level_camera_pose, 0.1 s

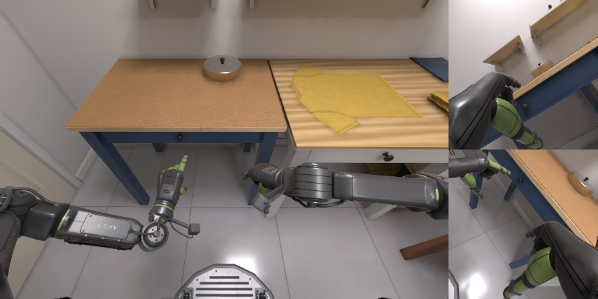R 90 506 256, -7 100 -4, -46 0 89, 72, tips 15 -12 123, 15 105 124, 6 43 74, -10 40 66, -22 39 60. L -134 545 348, 14 61 78, -6 79 -61, 72, tips 15 12 123, 15 -106 124, 6 -44 74, -10 -40 66, -22 -39 60. Base. Head 0 50. Camera 1309, 0 77 64, 100 0 0
R523627314493600496454500589072t500500500i500500500m500500500r500500500l500500500 L466636337514561578494579439072t500500500i500500500m500500500r500500500l500500500 B500500500 E500500

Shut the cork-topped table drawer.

done
